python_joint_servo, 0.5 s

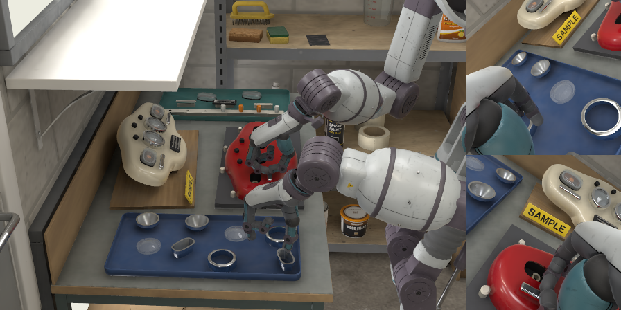R joints 20 11 -50 119 -18 -92 51, 460 84 52, 1 1 -100, 100 -4 0, 0, tips 24 50 130, 29 64 132, 9 55 80. L joints -7 36 13 122 50 -67 -17, 454 385 67, -1 0 -100, -90 43 1, 41, tips 22 -16 153, 21 -100 155, 8 -54 93. Torso joints 539. Base. Camera 451 1592 925, 6 -88 -48, -100 -6 -1
right.servo_j([0.344, 0.188, -0.881, 2.080, -0.309, -1.601, 0.893])
right.gripper.move(0.000)
right.move_thumb(0.024, 0.050, 0.130)
right.move_index(0.029, 0.064, 0.132)
right.move_middle(0.009, 0.055, 0.080)
left.servo_j([-0.124, 0.627, 0.231, 2.123, 0.866, -1.176, -0.304])
left.gripper.move(0.041)
left.move_thumb(0.022, -0.016, 0.153)
left.move_index(0.021, -0.100, 0.155)
left.move_middle(0.008, -0.054, 0.093)
torso.move(0.539)
base.move(0.000, 0.000, 0.000)

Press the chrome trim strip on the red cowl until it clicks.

right.servo_j([0.357, 0.190, -0.894, 2.091, -0.315, -1.631, 0.887])
right.gripper.move(0.005)
right.move_thumb(0.024, 0.039, 0.134)
right.move_index(0.027, 0.076, 0.135)
right.move_middle(0.009, 0.055, 0.091)
left.servo_j([-0.121, 0.629, 0.236, 2.132, 0.868, -1.178, -0.300])
left.gripper.move(0.042)
left.move_thumb(0.022, -0.015, 0.153)
left.move_middle(0.008, -0.054, 0.094)
torso.move(0.538)
